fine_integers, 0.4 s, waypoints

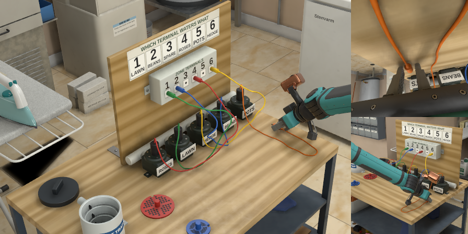R 550 -317 16, 69 -13 -71, 19 98 0, 25. Camera -120 1182 1144, 50 -67 -55, -82 -57 -5
55036,-31723,1650,2209,23494,-955,2502

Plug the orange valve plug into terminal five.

54998,-31748,1677,2236,23437,-882,2
